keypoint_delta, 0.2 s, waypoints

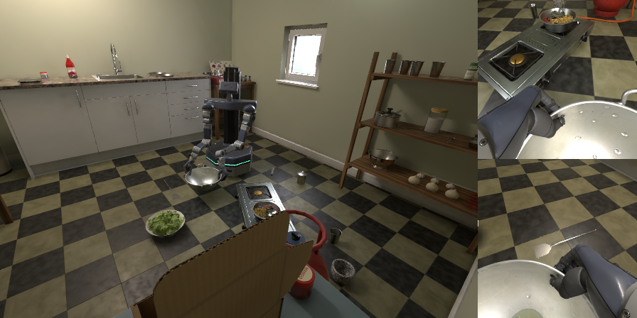R -436 1057 1808, 21 85 -49, -94 31 13, 0, tips 15 37 123, 21 49 124, 3 47 122, -13 48 121, -28 50 109. L -144 1056 1719, -45 85 -29, -86 -31 42, 0, tips 16 -38 124, 21 -51 126, 5 -49 122, -13 -47 122, -27 -49 109. Base. Camera 1241, 1 44 90, 100 -3 0

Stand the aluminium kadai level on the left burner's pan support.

R515464475502500500501500499t505542474i498475485m502491495l500500500 L523465482501499496502499497t505456471i497530483m499507495l500500500 B500500500
